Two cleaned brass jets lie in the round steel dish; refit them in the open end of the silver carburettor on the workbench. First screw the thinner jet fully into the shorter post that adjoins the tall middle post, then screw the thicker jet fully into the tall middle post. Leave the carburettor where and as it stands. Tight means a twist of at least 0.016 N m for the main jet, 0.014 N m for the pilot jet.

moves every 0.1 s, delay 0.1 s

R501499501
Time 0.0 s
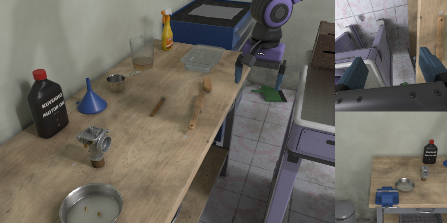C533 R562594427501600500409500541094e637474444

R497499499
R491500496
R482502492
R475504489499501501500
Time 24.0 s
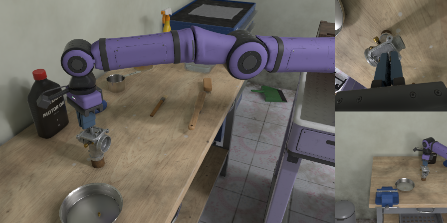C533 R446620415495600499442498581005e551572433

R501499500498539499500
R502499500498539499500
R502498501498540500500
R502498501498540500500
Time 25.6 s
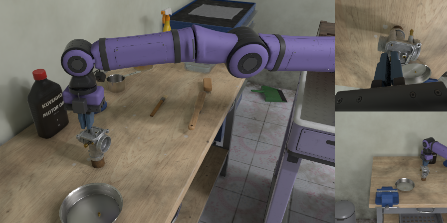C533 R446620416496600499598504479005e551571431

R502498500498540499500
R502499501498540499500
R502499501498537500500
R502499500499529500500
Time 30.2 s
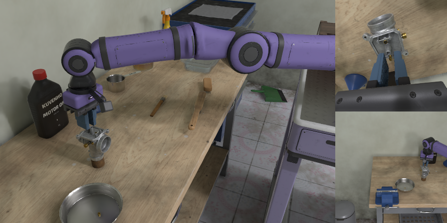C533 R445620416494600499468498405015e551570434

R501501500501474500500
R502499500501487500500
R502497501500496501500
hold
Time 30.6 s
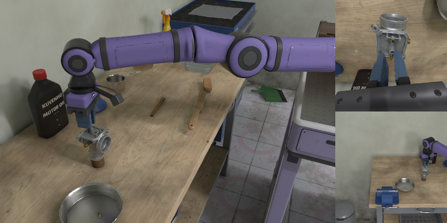C533 R445620416494600499485498401015e551572434

hold
R503499500
R504499500
hold
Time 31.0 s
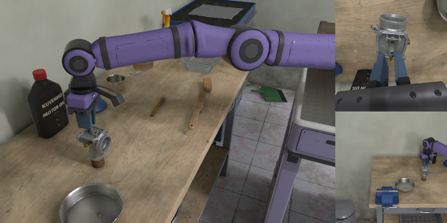C533 R446620416494600499485498401015e551568435

hold
hold
R501499501500506499492
R501499502499513499500
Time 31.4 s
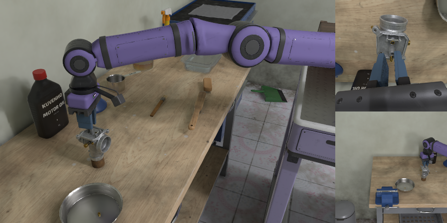C533 R445620416495600499482498402005e551570434

R502500501499523500500
R502498501498533500497
R502498500497543499500
R502498500497550499500
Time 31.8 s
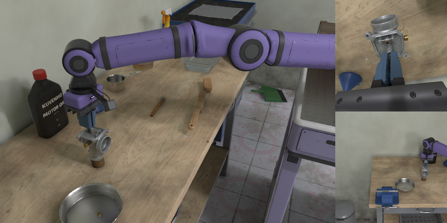C533 R445621416495600499439496421004e551571434

R502498500498553500508
R502498500497554500500
R501498500496553499500
R501498500496554499500
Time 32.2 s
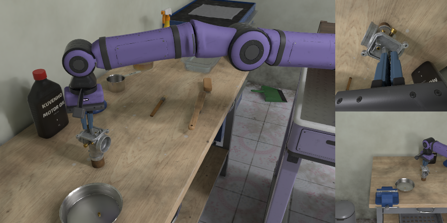C533 R445621416495600499400495499004e551571433

R501498500497554499500
R502498501497554499500
R502499501497553499500
R502499501497554500500
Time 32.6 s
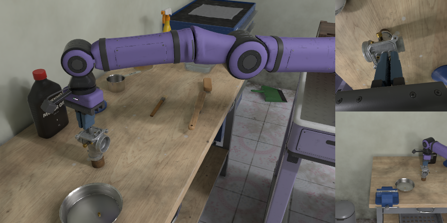C533 R445621416495600499424497565004e551574433

R502499501497554500500
R502498501497554499500
R501498501497554499500
R502498501497553499500
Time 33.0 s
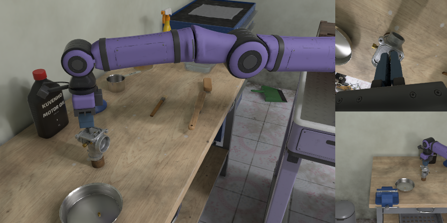C533 R445621416495600499505501600004e551575433

R502498501497554499500
R502498501497553500500
R502498500497554500500
R502498501497554500500
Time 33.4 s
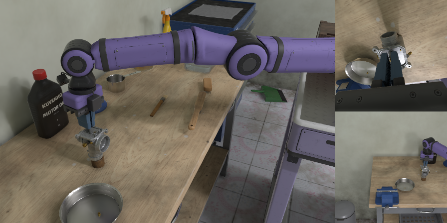C533 R445621416495600500575504566004e551573432

R502499500496554499500
R502499501496554499500
R502499501497553500500
R503499500497553500500
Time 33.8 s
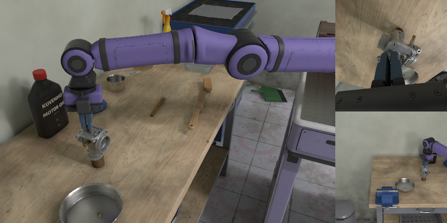C533 R445620416495600499599505491004e551572432

R503499500497554499500
R502499501497553499500
R502499501497547499500
R502499500498538500500
